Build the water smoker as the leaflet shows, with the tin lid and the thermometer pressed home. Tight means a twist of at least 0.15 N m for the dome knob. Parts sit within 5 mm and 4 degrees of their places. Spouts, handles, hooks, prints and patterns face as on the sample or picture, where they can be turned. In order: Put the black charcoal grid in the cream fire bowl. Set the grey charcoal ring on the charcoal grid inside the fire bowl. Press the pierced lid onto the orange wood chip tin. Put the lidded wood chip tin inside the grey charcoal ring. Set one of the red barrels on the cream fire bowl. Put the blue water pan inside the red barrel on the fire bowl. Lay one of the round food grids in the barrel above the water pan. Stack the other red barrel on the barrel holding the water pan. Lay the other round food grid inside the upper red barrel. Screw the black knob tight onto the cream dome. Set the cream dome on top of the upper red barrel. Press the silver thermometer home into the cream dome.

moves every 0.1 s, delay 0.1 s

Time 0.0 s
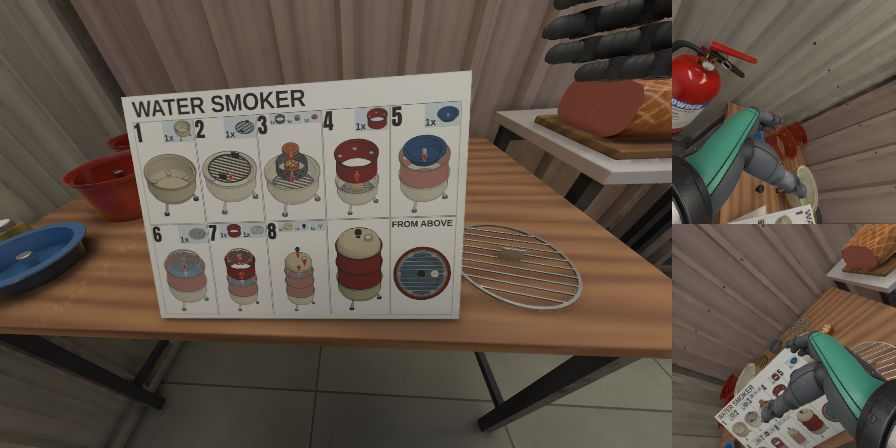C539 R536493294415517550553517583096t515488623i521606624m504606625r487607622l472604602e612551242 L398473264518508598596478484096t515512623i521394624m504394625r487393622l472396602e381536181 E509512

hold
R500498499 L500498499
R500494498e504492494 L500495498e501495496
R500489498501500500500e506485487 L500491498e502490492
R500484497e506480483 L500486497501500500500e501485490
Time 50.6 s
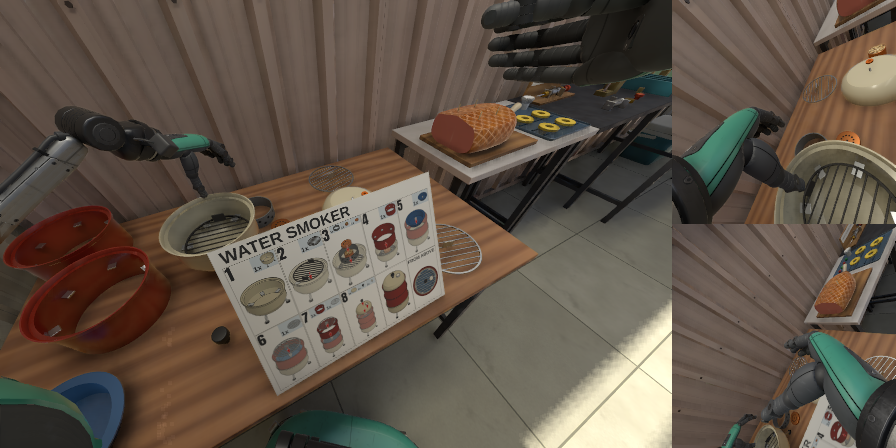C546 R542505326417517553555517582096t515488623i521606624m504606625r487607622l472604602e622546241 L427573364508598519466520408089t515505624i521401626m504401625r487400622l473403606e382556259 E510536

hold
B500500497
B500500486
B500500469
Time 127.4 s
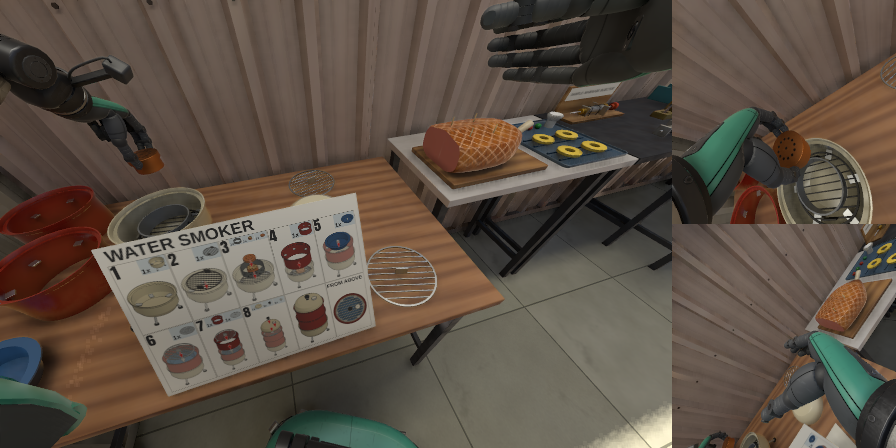C546 R542505326417517553555517582096t515488623i521606624m504606625r487607622l472604602e622546241 L392557363498600504534504406056t515488624i524417625m507417625r490457556l478458551e381544263 E510536

B499505499
B500504499
hold
hold
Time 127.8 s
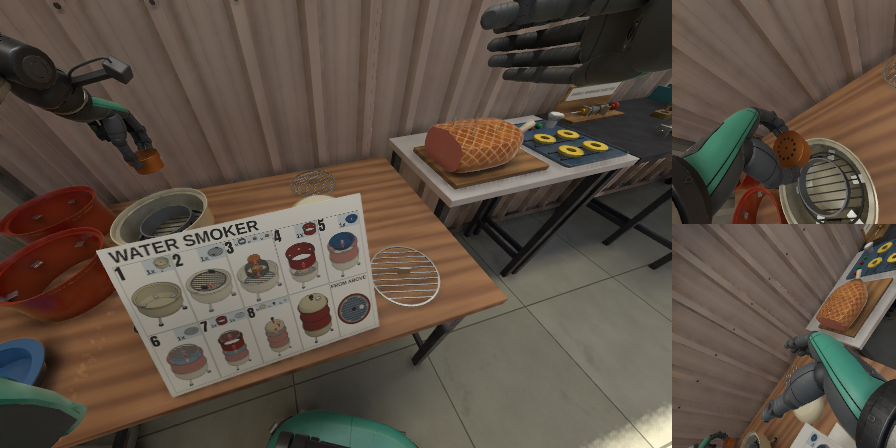C546 R542505326417517553555517582096t515488623i521606624m504606625r487607622l472604602e622546241 L392557363498600504534504406056t515488624i524417625m507417625r490457556l478458551e381544263 E510536

B500501500
B499503499
B499505499
B499507499
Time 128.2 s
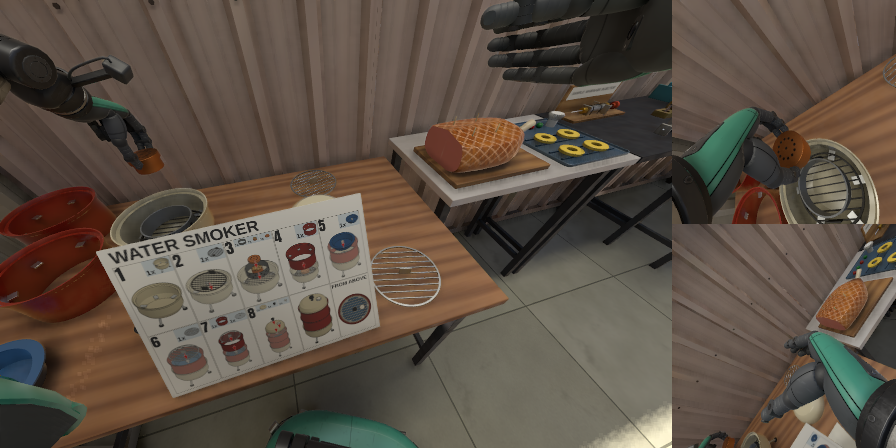C546 R542505326417517553555517582096t515488623i521606624m504606625r487607622l472604602e622546241 L392557363498600504534504406056t515488624i524417625m507417625r490457556l478458551e380544263 E510536

B500508499
B499510498
B499511498
B499513498
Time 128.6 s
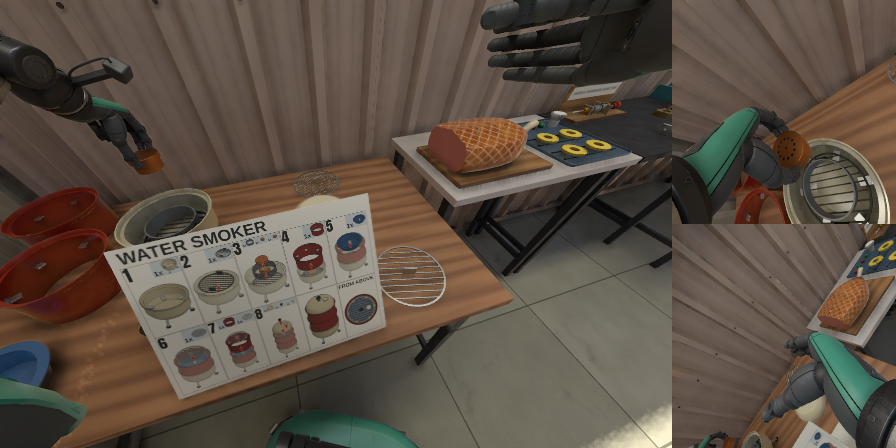C546 R542505326417517553555517582096t515488623i521606624m504606625r487607622l472604602e622546241 L392557363498600504534504406056t515488624i524417625m507417625r490457556l478458551e381544263 E510536

B499514498
B498515497
B498515497
Lt502485499m499508499 B499516497
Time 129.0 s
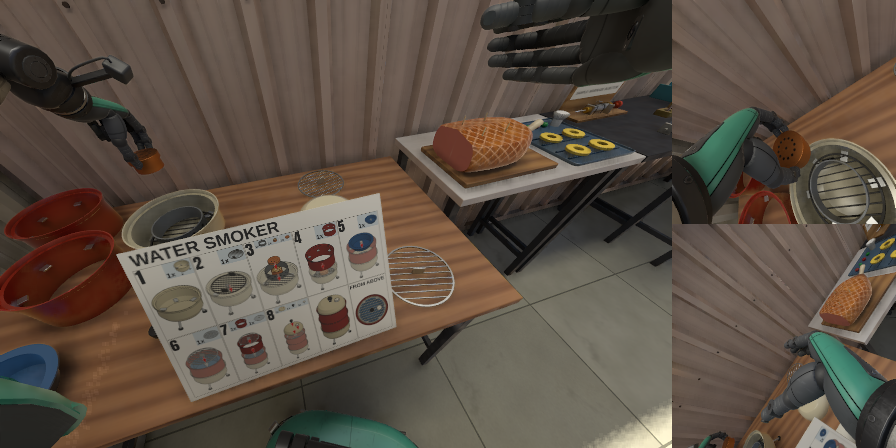C546 R542505326417517553555517582096t515488623i521606624m504606625r487607622l472604602e622546241 L392557363498600504534504406056t515488624i524417625m507417625r490457556l478458551e381544263 E510536

B499517497
B499517497
B498517497
B498517497
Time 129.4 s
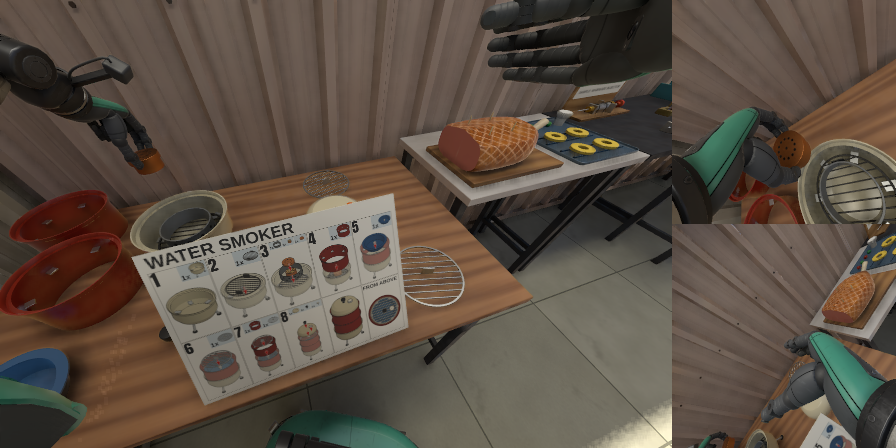C546 R542505326417517553555517582096t515488623i521606624m504606625r487607622l472604602e623546241 L392557363498600504534504406056t516488624i523416625m506417625r490457556l478458551e381544263 E510536

B498516497
B499516497
B499515497
B499514497
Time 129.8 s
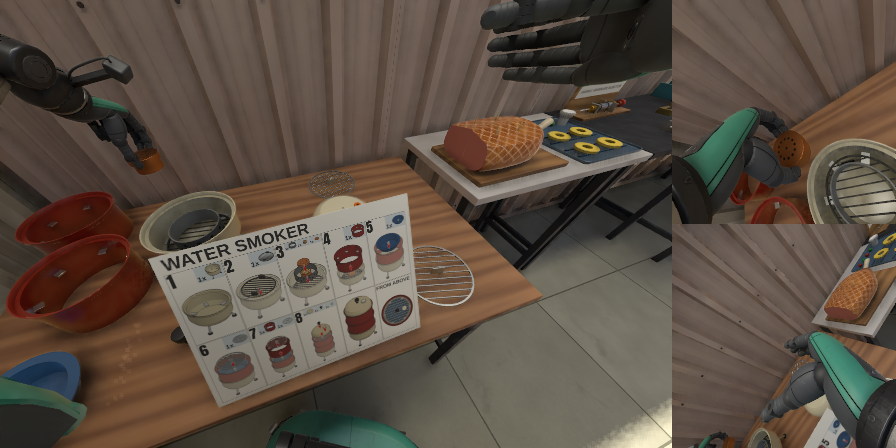C546 R542505326417517553555517582096t515488623i521606624m504606625r487607622l472604602e623546241 L392557363498600504534504406056t516488624i523416625m506417625r490457556l478458551e381544263 E510536

Lt500485498m500507499 B499513497
B499512498
B499511498
B499509498
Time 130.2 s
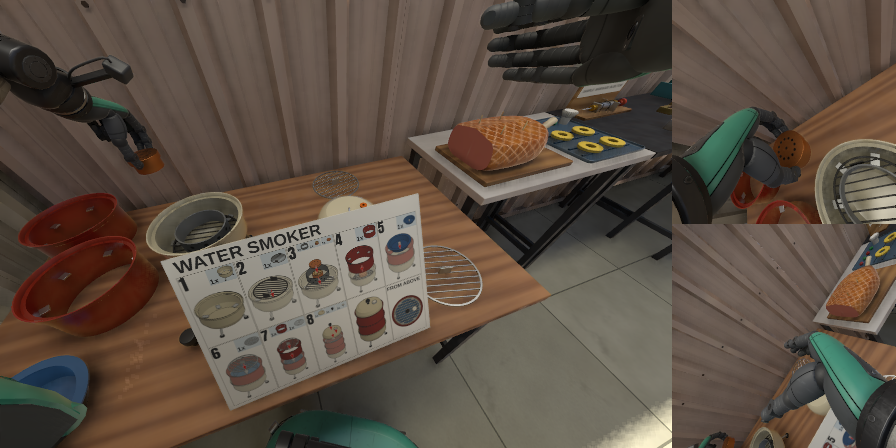C546 R542505326417517553555517582096t515488623i521606624m504606625r487607622l472604602e623546241 L392557363498600504534504406056t516488624i523416625m506417626r490457556l478458551e381544263 E510536

B499508499
B499506499
B500504499
hold
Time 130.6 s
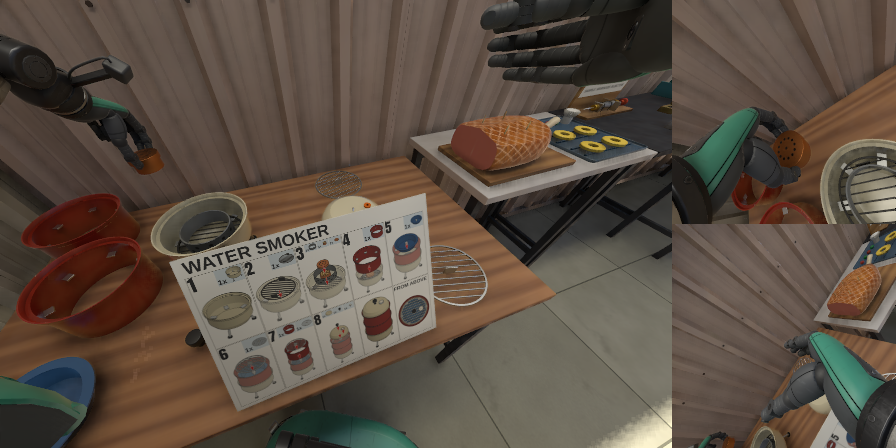C546 R542505326417517553555517582096t515488623i521606624m504606625r487607622l472604602e622546241 L392557363498600504534504406056t516488624i523416625m506417626r490457556l478458551e381544263 E510536

Lt499486498
hold
hold
hold
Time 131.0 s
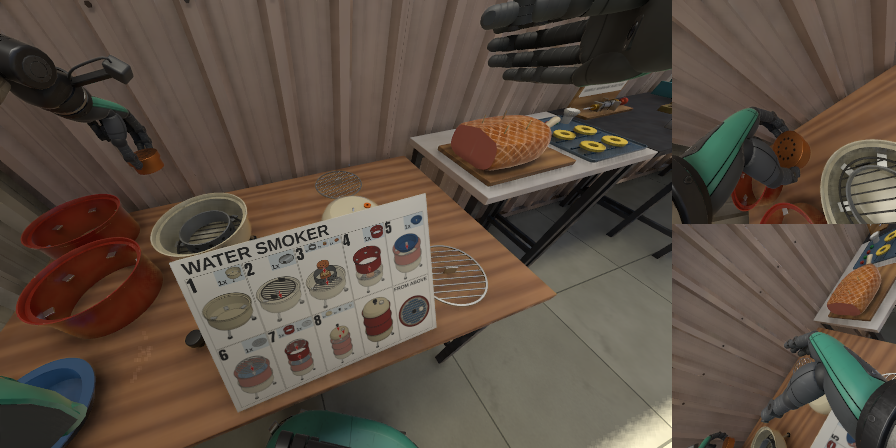C546 R542505326417517553555517582096t515488623i521606624m504606625r487607622l472604602e622546241 L392557363498600504534504406056t515488624i523417625m506417626r490457556l478458551e380544263 E510536

hold
hold
hold
L501490499500501500500
L503484497500502500500
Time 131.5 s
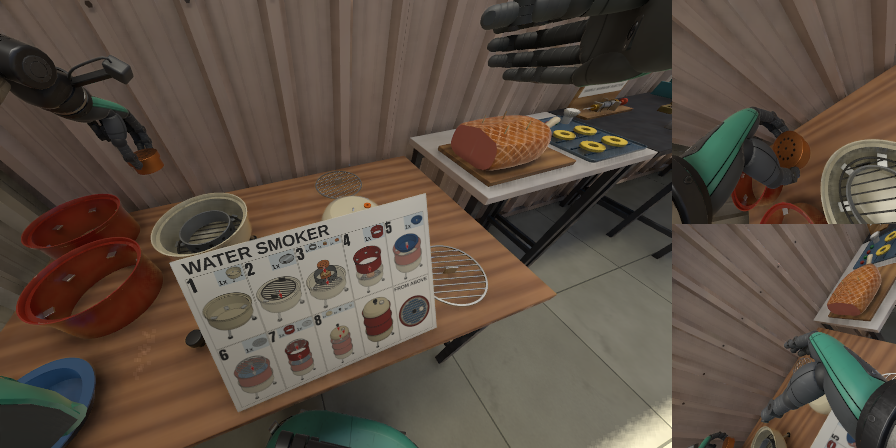C546 R542505326417517553555517582096t515488623i521606624m504606625r487607622l472604602e622546241 L392557363498600504534504406056t514488624i523417625m506417626r490457556l478458551e381544263 E510536

L513492490500503500500
L523506482500504500500
L529517478500505500500
L532522477500505500500e490491477
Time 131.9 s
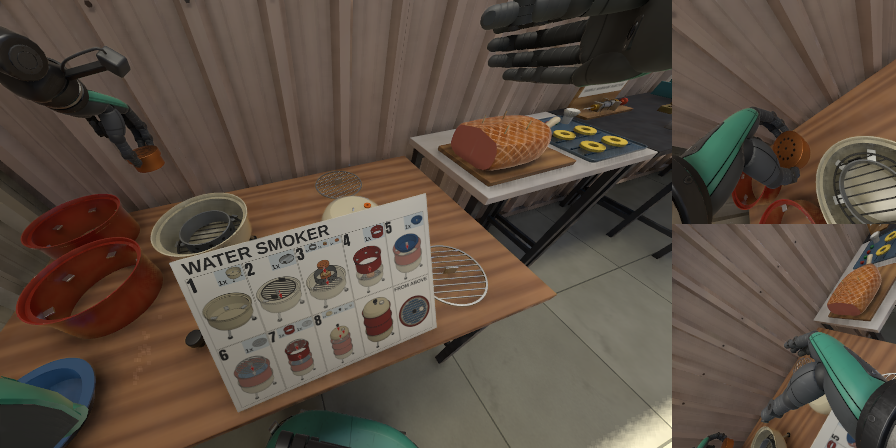C546 R542505326417517553555517582096t515488623i521606624m504606625r487607622l472604602e622546241 L397555359498600504530504405056t514488624i523417625m506417626r490457556l478458551e379542261 E510536

L532525477500505500500e497511485
L530527478500505500500
L525527481500504499500t502485499i500507500
L520526484500503499500
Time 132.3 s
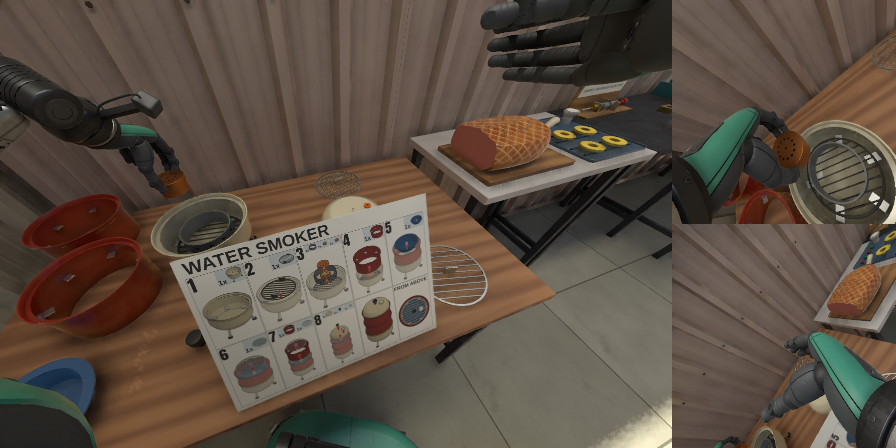C546 R542505326417517553555517582096t515488623i521606624m504606625r487607622l472604602e622546241 L410565350498600505523505403056t514488624i523417625m506417626r490457556l478458551e377546253 E510536

L512522490500503500500
L505517496499502500500
L501510499
L500505500
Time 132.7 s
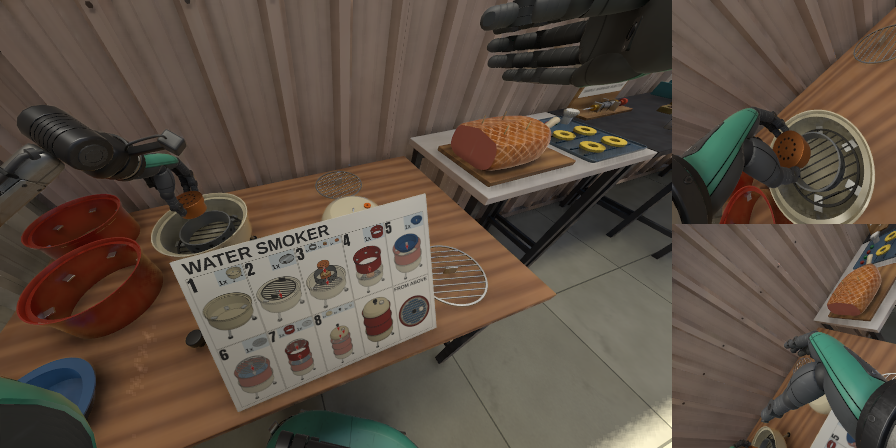C546 R542505326417517553555517582096t515488623i521606624m504606625r487607622l472604602e622546241 L416575345499600505520505402056t515488624i524417626m506417626r490457556l478458551e379555250 E510536

hold
hold
hold
L503509499
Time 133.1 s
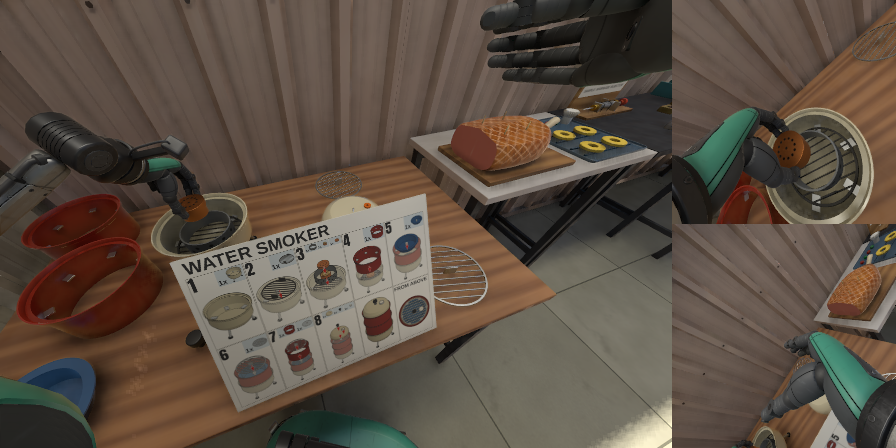C546 R542505326417517553555517582096t515488623i521606624m504606625r487607622l472604602e622546241 L416576345499600504520505402056t515488624i524417626m506417626r490457556l478458551e379555249 E510536

L505520497500500501500
L504529497
L502531499e502509492
L500531500
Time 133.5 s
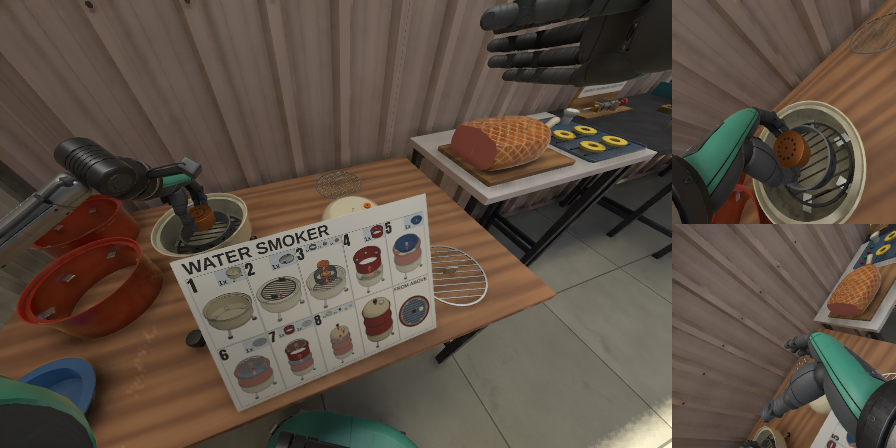C546 R542505326417517553555517582096t515488623i521606624m504606625r487607622l472604602e622546241 L417586344498600504520505402056t515488624i524417626m506417626r490457556l478458551e380559248 E510536

L500527500
L500519500
L500511500
L500505500
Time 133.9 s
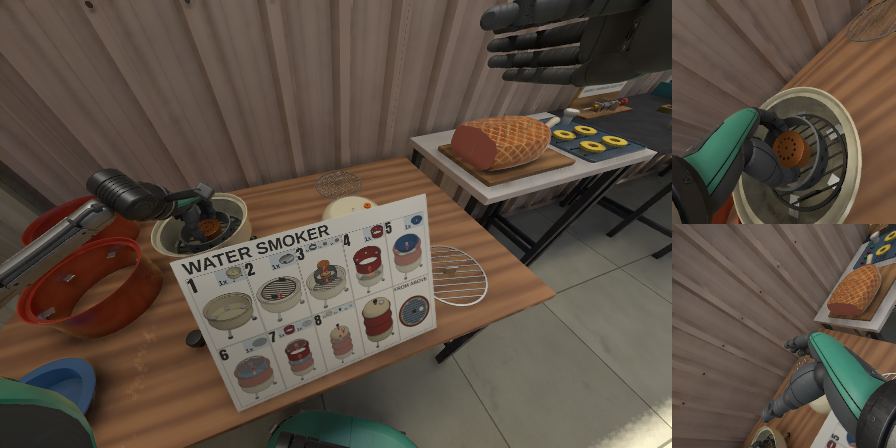C546 R542505326417517553555517582096t515488623i521606624m504606625r487607622l472604602e622546241 L418596344498600504519505402056t515488624i524417626m506417626r490457556l478458551e381562245 E510536

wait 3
Lt500493500i500504500m500504500
Lt500499500i500500501m500500501
Lt500501500i500499500m500499500
Lt500501500i500498500m500498500
Lt500502500i500498499m500498499
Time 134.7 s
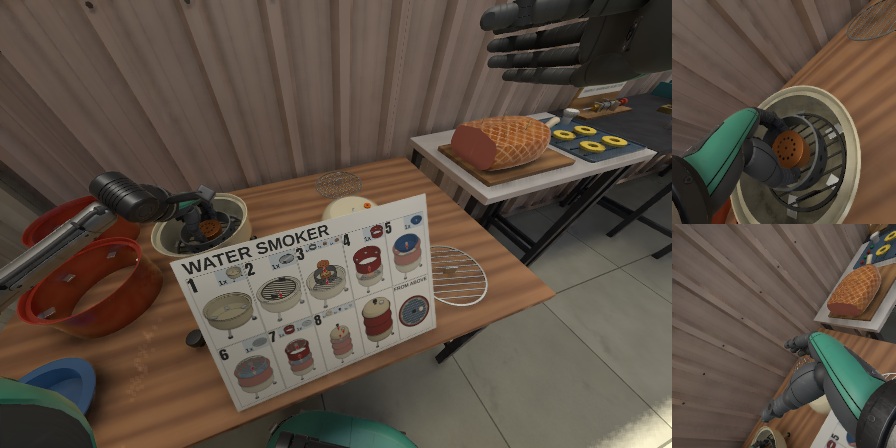C546 R542505326417517553555517582096t515488623i521606624m504606625r487607622l472604602e622546241 L418597344498600504520505402059t515490624i524415626m506416626r490457556l478458551e381562245 E510536

Lt500503500i500497500m500497500
Lt500505500i500496500m500496500r500502503l501502502
Li500498500m500497500r500503504l501503503
Lr500502507l500502505
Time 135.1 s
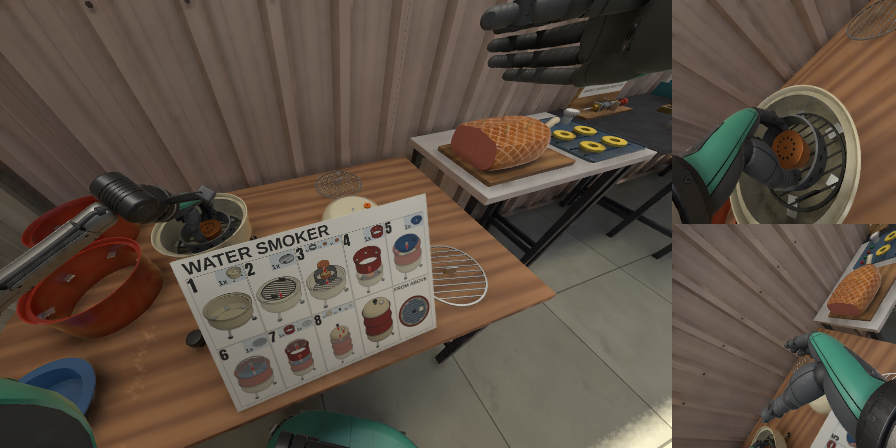C546 R542505326417517553555517582096t515488623i521606624m504606625r487607622l472604602e622546241 L418597344498600504519505402067t515494624i524411626m507412626r490458558l479459552e381562245 E510536

hold
Lr500500504l500500502
Lr500500502l501500502
Lr500500502
Lr500500502
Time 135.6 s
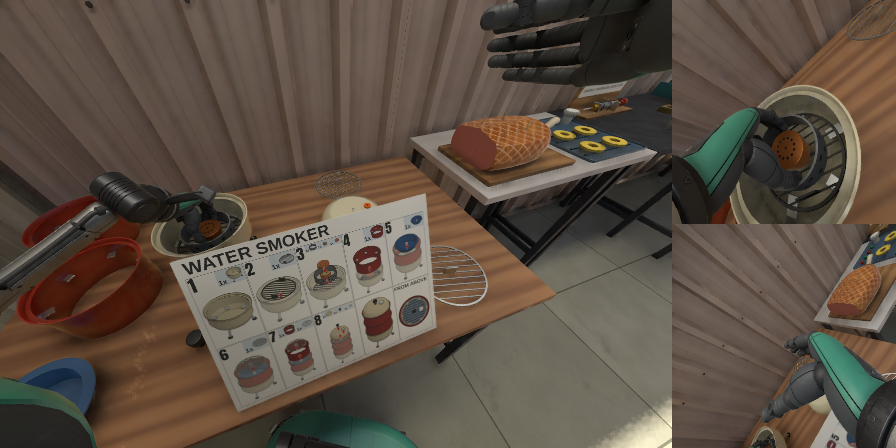C546 R542505326417517553555517582096t515488623i521606624m504606625r487607622l472604602e622546241 L418597344498600504519505402068t515495624i524411625m507411626r490460564l479461557e381562245 E510536

Lm500500499l500500502
L500497500501500501500
L500492499502500501500
L500488499502501500500
L500487499502501500500m500500501
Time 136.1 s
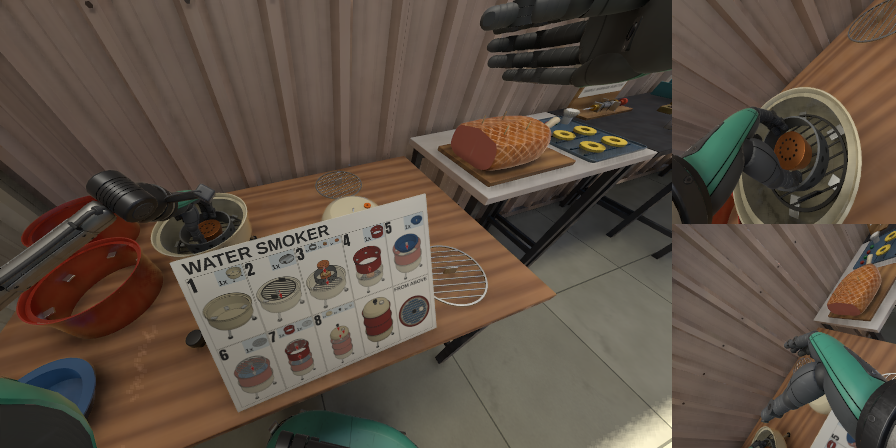C546 R542505326417517553555517582096t515488623i521606624m504606625r487607622l472604602e622546241 L417595344497600506519507402069t515495624i524411625m507412625r490460566l479461559e381562244 E510536

L497487498503501500500
L493485496503501500500
L487482492504502500500
L481478488506502500500
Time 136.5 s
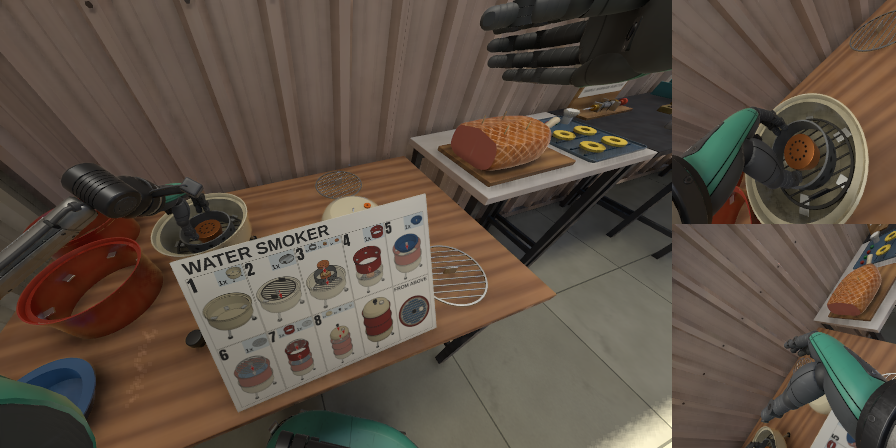C546 R542505326417517553555517582096t515488623i521606624m504606625r487607622l472604602e622546241 L415589343497599511518511402069t515495624i524411625m507411626r490460566l479461559e381563242 E510536

L475475485507502501500
L471475484508502501500
L473478485507502501500e507511476
L479484489505502501500
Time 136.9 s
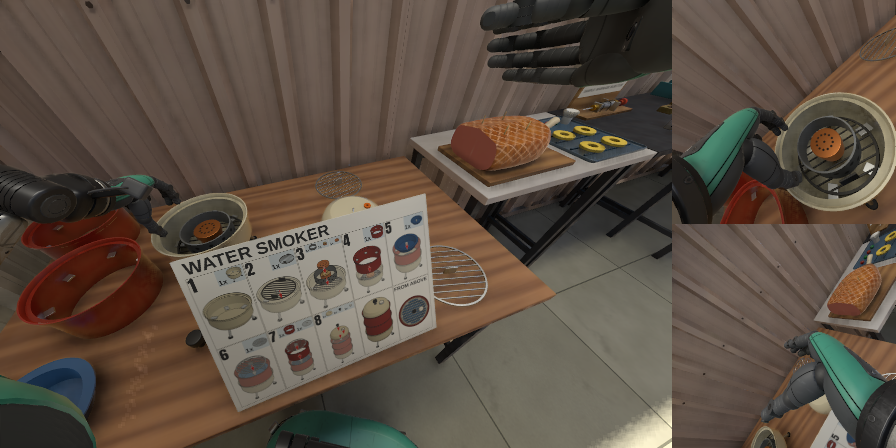C546 R542505326417517553555517582096t515488623i521606624m504606625r487607622l472604602e622546241 L402577336497597523514523404069t515495624i524411625m507412626r490460566l479461559e384570228 E510536

L488490493
L495495497501500500500
hold
hold
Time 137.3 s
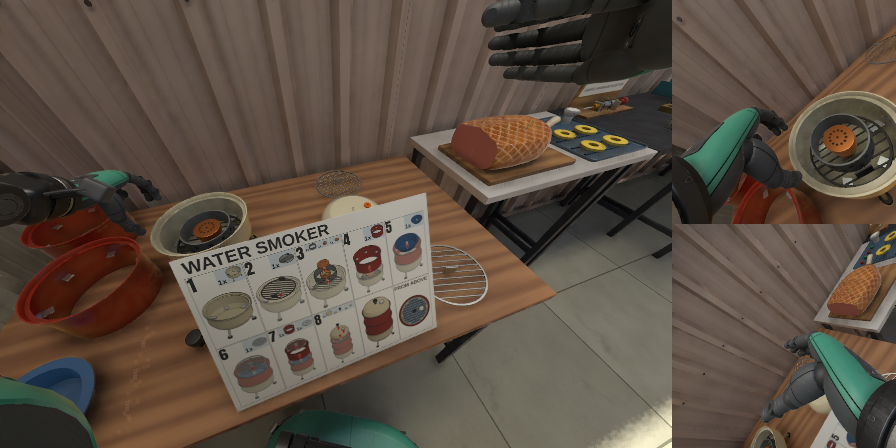C546 R542505326417517553555517582096t515488623i521606624m504606625r487607622l472604602e622546241 L399574334497597525513525404069t515495624i524411625m507412626r490460566l479461559e385571226 E510536

hold
hold
hold
L501500501
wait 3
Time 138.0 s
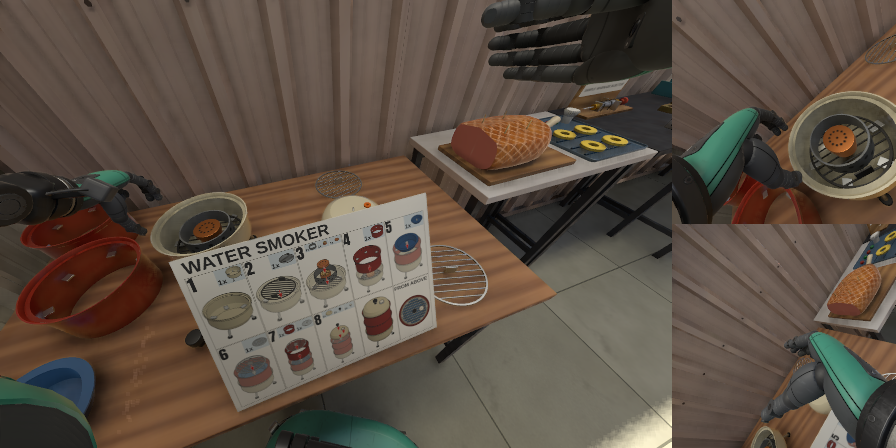C546 R542505326417517553555517582096t515488623i521606624m504606625r487607622l472604602e622546241 L399574335497597525514525404069t515495624i524411625m507412626r490460566l479461559e385571226 E510536

Li499499500
Lt500504501i499495501m499497500r500501505l500500501
Lt500510500i498491500m499491500r499499525l501502515
Lt500514499i498487499m498486500r497474550l499491538
Lt500513498i498491499m498486500r497445550l494458547
Li499492498r498437528l492436527
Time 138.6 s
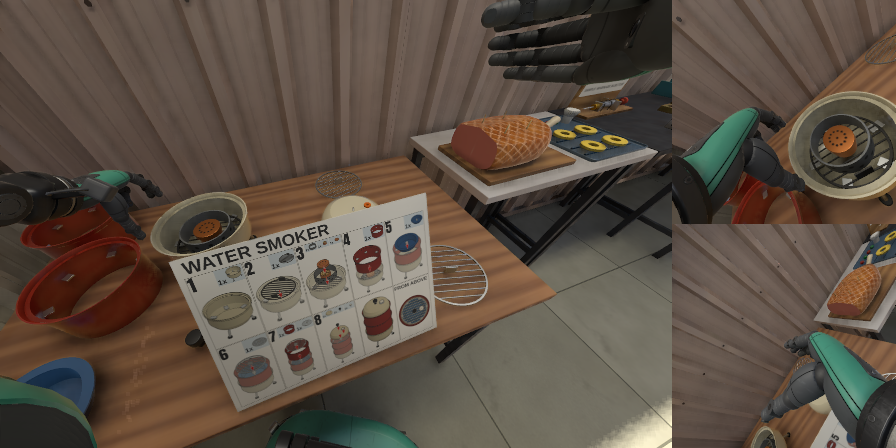C546 R542505326417517553555517582096t515488623i521606624m504606625r487607622l472604602e622546241 L399574335497597525514525404092t515507624i522399625m505400626r488450607l479460588e385571226 E510536

Lr500464507l495449506
Lr500482498l499475494
Li500499500r500492498l500492496
Ll500495497 E509496
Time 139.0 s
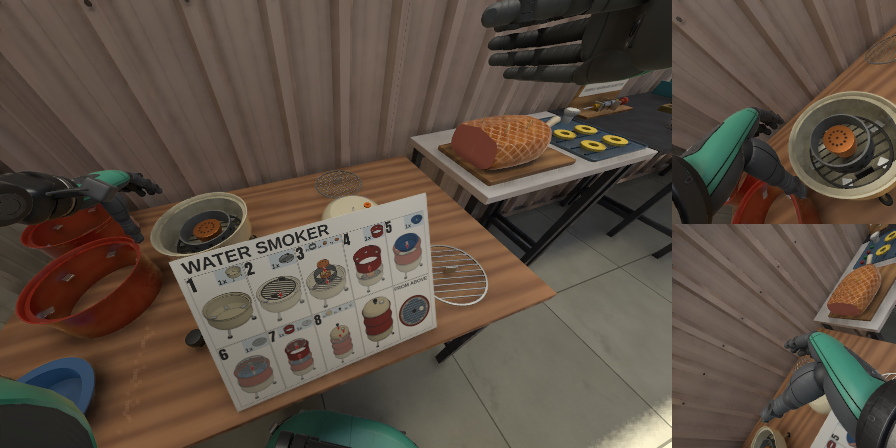C546 R542505326417517553555517582096t515488623i521606624m504606625r487607622l472604602e622546241 L399574335497597525514525404096t515512623i521394624m504394626r487397623l472401605e385571226 E510536

E532487
E562476
E585468
E588467
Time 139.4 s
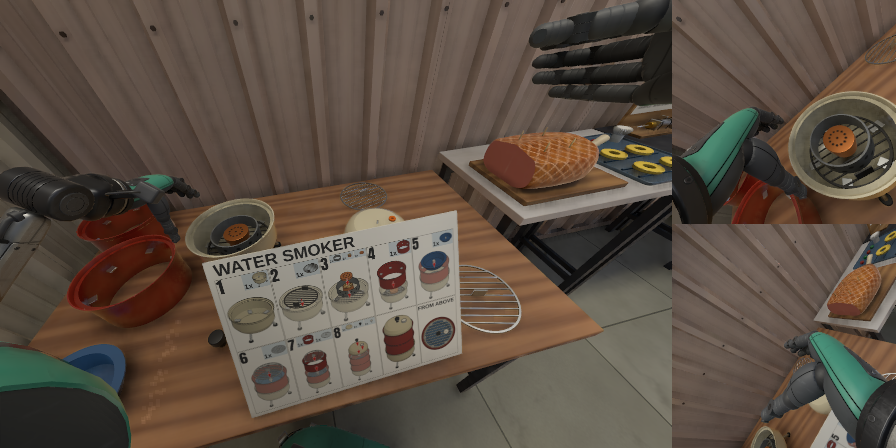C542 R557506318426517565567517572096t515488623i521606624m504606625r487607622l472604602e623548221 L417576348500597525499525403096t515512623i521394624m504394626r487393621l473398603e386573243 E519532

E569474
hold
hold
hold
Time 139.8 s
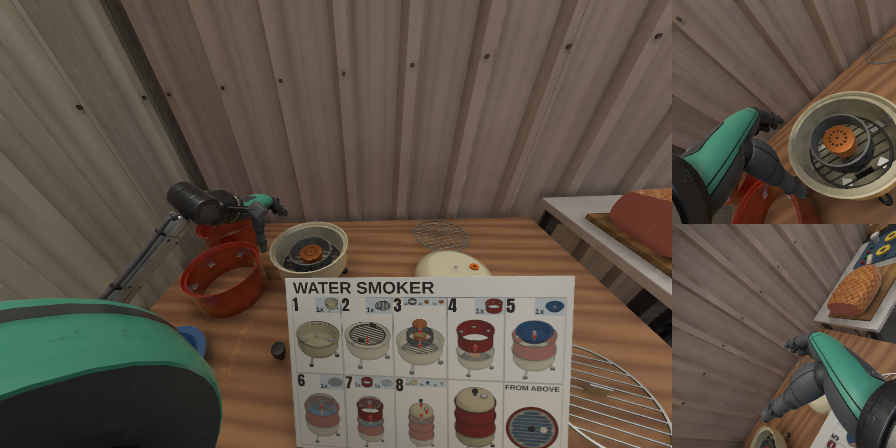C534 R580509297447517583585517551096t515488623i521606624m504606625r487607622l472604602e616551186 L454579365507597524472525407096t515512623i521394624m504394626r487393621l473398603e395576273 E535526

hold
hold
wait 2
L497490501501501500500t500495501i500505501m500505499r500506500l500505503
L493483503t500489501i500511501m500511499r500512500l500510505
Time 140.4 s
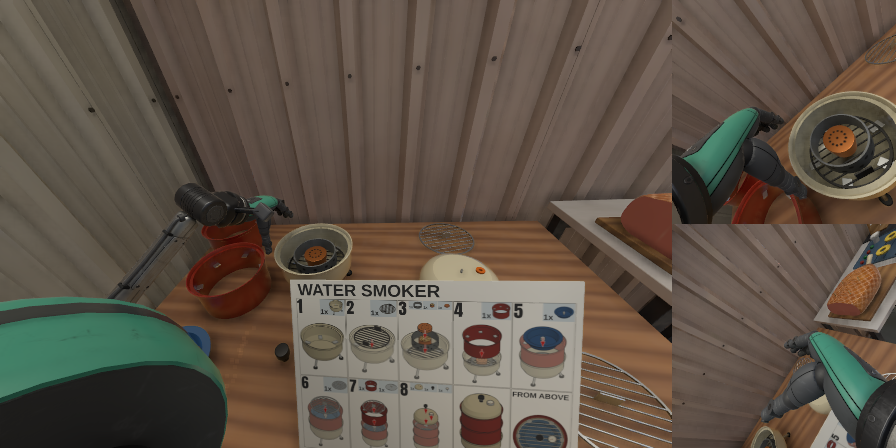C534 R580509297447517583585517550096t515488623i521606624m504606625r487607622l472604602e616551186 L455579366508597524471525408096t515512623i521394624m504394626r487393621l473398603e396576274 E535526

L479488509502501499500t500487501i500512501m500511500r500512500l500511505
L465498516503501498500t500487500i500512500m500512500r500512500l500511503
L456506520504501498500t500487500i500512500m500512500r500512500l500512501
L454510522504501499500t500487500i500512500m500512500r500512500l500511500e500504489
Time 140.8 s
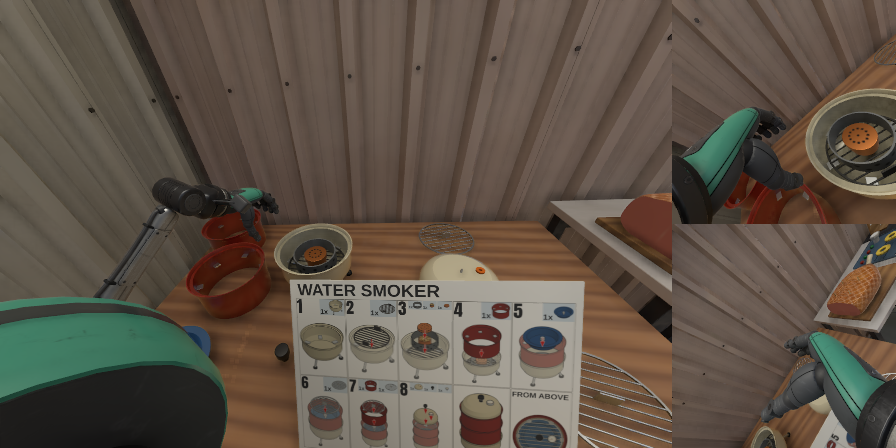C534 R580509297447517583585517550096t515488623i521606624m504606625r487607622l472604602e616551186 L444575371510596527470529409072t515497624i521410625m504409625r487409621l473413609e396577273 E535526

L454512522503501499500t500488500i500512500m500512500r500512500l500504500
L455511522503501499500t500496500i500501500m500501500r500505500l500499500
L455512522504501499500t500492500i500503500m500501500r500505500l500501500
L454512522504501499500t500499500i500503500m500503500
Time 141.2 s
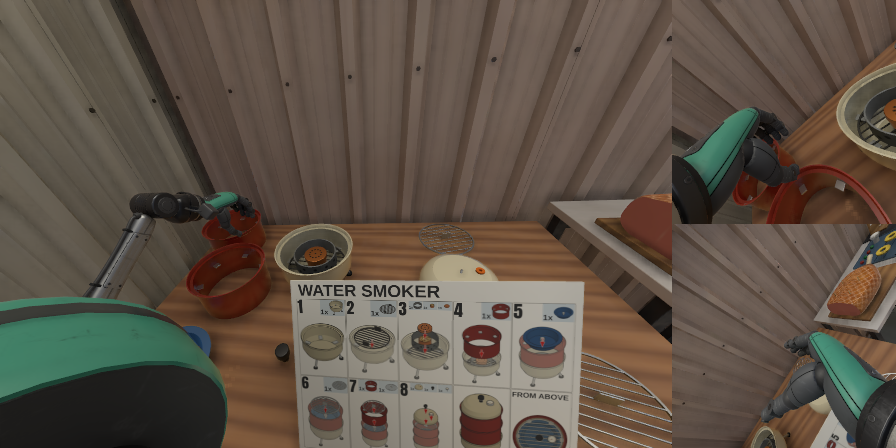C534 R580510297447517583585517550096t515488623i521606624m504606625r487607622l472604602e616551186 L422581382512594532468534412051t515485624i521420626m504418625r487421622l473419609e396579271 E535526

L454513521503501499500t500499500i500503500m500502500
L455512521504501499500t500493499i500506499m500504499
L455512521504501500500t500499500i500501500m500501500
L455513521504500500500t500495500i500503500m500502500
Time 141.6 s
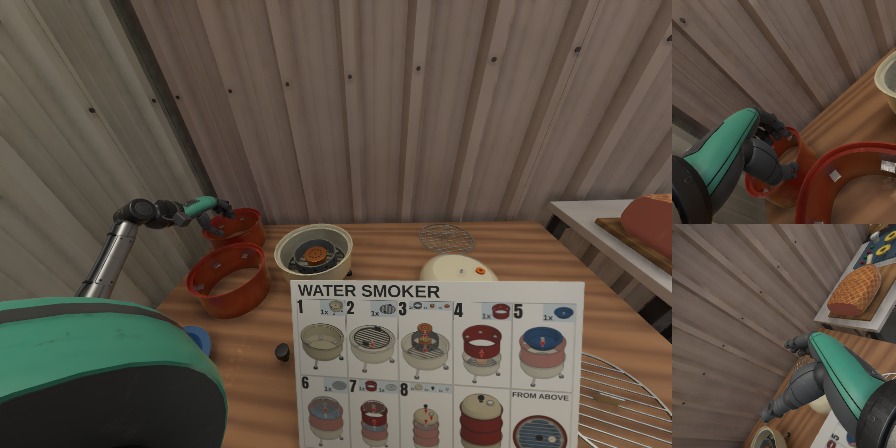C534 R580510297447517583585517550096t515488623i521606624m504606625r487607622l472604602e616551186 L404587389515592536467538414041t515480624i521425625m504422625r487423622l473421609e397578274 E535526

L457515520503500499500t500504500i500498500
L461517518503501499500t500503500
L475517511503500500500
L489517505502500501500
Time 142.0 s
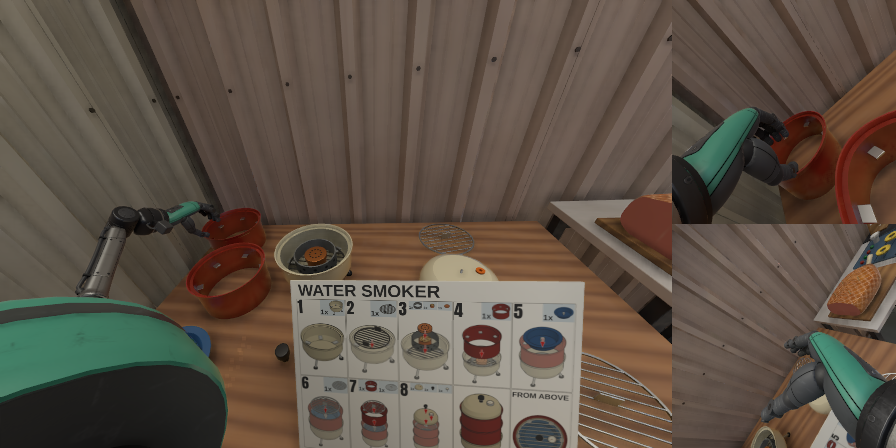C534 R580510297447517583585517550096t515488623i521606624m504606625r487607622l472604602e616551186 L387594397517591539467542416043t515482624i521424625m504423625r487423622l473421609e398574283 E535526

L496512501
L498505500
hold
hold
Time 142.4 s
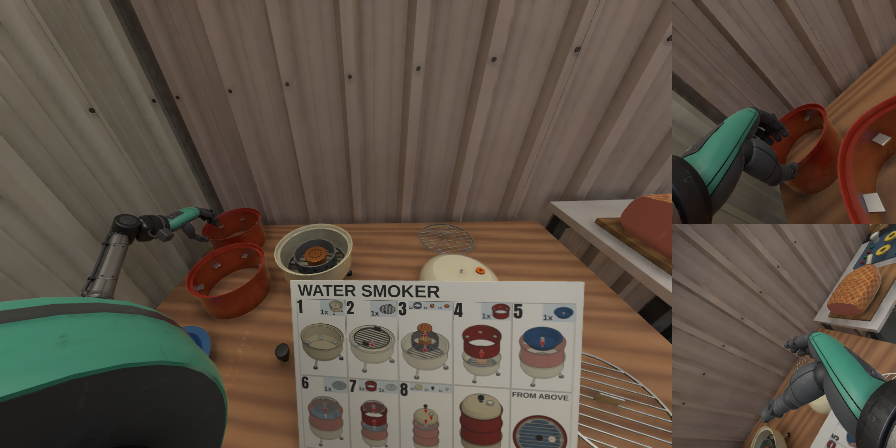C534 R580510297447517583585517550096t515488623i521606624m504606625r487607622l472604602e616551186 L386598398516590540466543416044t515482624i521424625m504423625r487423622l473421609e399575285 E535526

L501500500
hold
L500502500
L498510500500501499500
L497520500500502499500
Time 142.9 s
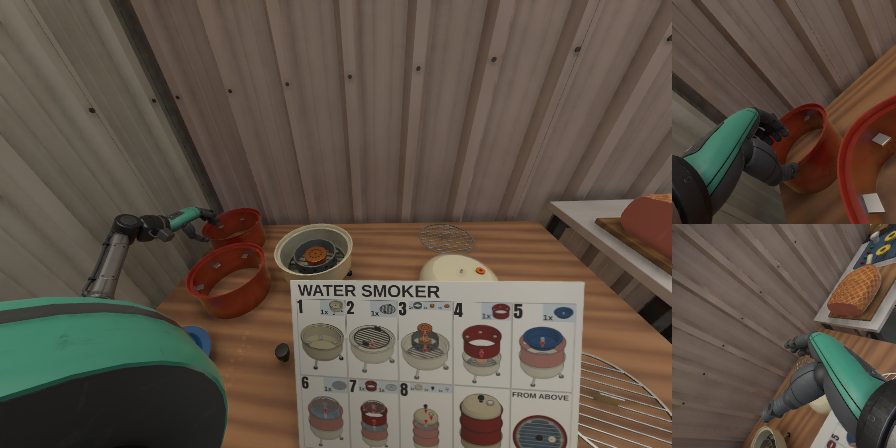C534 R580510297447517583585517550096t515488623i521606624m504606625r487607622l472604602e616551186 L386599398516590540466543416044t515482624i521424625m504423625r487423622l473421609e400575285 E535526

L498528500500502500500
L498531501t500498500i500502500m500502500r500503500l500503500
L499530501t500495500i500504500m500505500r500505500l500505500
L499526500i500504500r500505500l500505500
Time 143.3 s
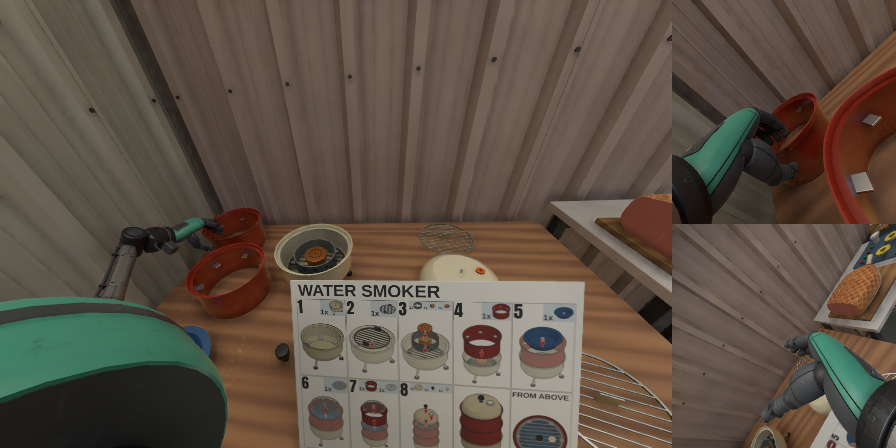C534 R580510297447517583585517550096t515488623i521606624m504606625r487607622l472604602e616551186 L385610398518590539464543417043t515482624i521424625m504424625r487424622l473422609e402576287 E535526

L499519500t500496500i500504500m500505500r500505500l500505500
L500511500501500500500t500497500i500504500m500505500r500505500l500505500
L500505500t500497500i500504500r500505500l500501500
Lt500497500i500504500m500505500r500505500l500499500
